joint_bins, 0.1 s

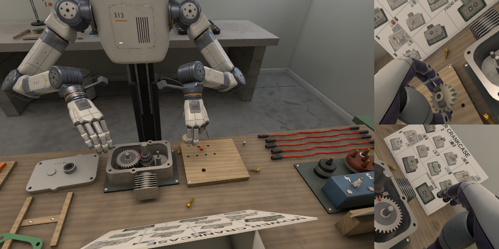R joints 28 43 -40 127 28 -61 22, 517 -116 168, 34 8 -94, 76 56 32, 96, tips 15 -12 123, 21 106 124, 4 106 125, -13 107 122, -28 104 102. L joints 25 36 -36 126 21 -93 46, 490 172 125, 0 0 -100, -100 1 0, 41, tips 15 -16 124, 24 -73 125, 6 -72 125, -10 -42 56, -22 -41 51. Torso joints 784. Base. Camera 991 64 604, -76 14 -63, 16 99 3

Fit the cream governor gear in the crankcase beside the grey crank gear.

128 128 128 128 128 127 128 255 128 128 128 128 128 128 128 128 128 128 128 128 128 128 128 136 118 119 124 123 121 132 71 128 128 128 128 128 128 128 128 128 128 128 128 128 128 128 127 128 128 128
